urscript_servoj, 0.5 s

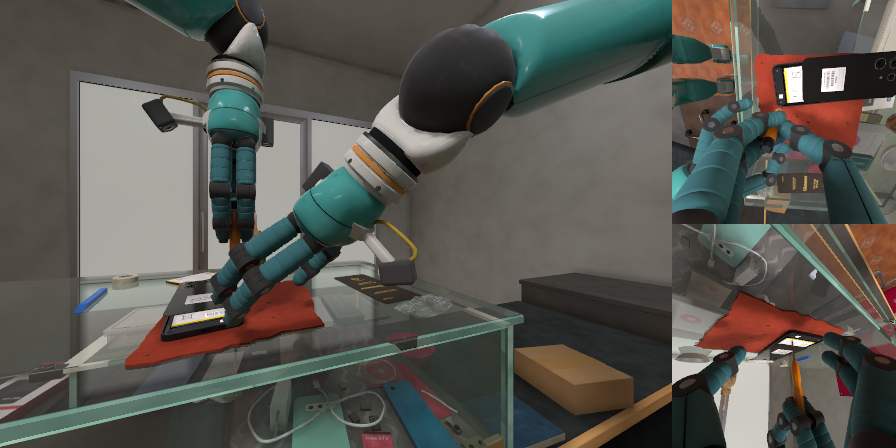R joints 113 70 -102 136 50 -41 -16, 439 -64 47, 56 46 -69, -64 77 0, 85, tips 0 -51 145, 12 51 147, -12 51 147. L joints 121 30 -90 71 -61 88 62, 473 -26 109, -2 0 -100, 100 -1 -2, 0, tips 0 2 143, 12 -6 145, -12 -4 145. Torso joints 485. Base. Head -22 0. Camera 191 -34 114, 92 -38 0, -38 -92 0
servoj([1.9682, 1.2276, -1.7822, 2.3663, 0.8723, -0.7120, -0.2788]) # right
rq_move(83) # right
set_thumb([0.000, -0.051, 0.145]) # right
set_index([0.012, 0.051, 0.147]) # right
set_middle([-0.012, 0.051, 0.147]) # right
servoj([2.1128, 0.5301, -1.5644, 1.2392, -1.0623, 1.5401, 1.0876]) # left
rq_move(255) # left
set_thumb([0.000, 0.002, 0.143]) # left
set_index([0.012, -0.006, 0.145]) # left
set_middle([-0.012, -0.004, 0.145]) # left
set_torso([0.485])
set_base([0.000, 0.000, 0.0000])
set_head([-0.3912, 0.0005])

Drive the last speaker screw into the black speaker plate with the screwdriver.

servoj([1.9672, 1.2273, -1.7830, 2.3658, 0.8721, -0.7113, -0.2792]) # right
set_thumb([0.000, -0.052, 0.146]) # right
servoj([2.1887, 0.5512, -1.6953, 1.2795, -0.9597, 1.4499, 2.0750]) # left
set_thumb([0.000, 0.000, 0.142]) # left
set_index([0.012, -0.003, 0.144]) # left
set_middle([-0.012, -0.004, 0.144]) # left
